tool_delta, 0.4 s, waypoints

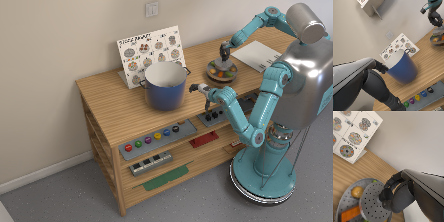R 397 1118 1621, 0 100 0, -25 0 97, 28, tips 8 26 123, 25 67 125, 6 71 124. L 197 1036 1134, -20 94 28, 56 34 -76, 96, tips 15 12 123, 21 -106 124, 4 -106 125. Base. Camera 2128, 2 70 71, 100 -3 0

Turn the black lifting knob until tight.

R497502502500500502486t505507499i499497499m500496499 L500499500 B500500500
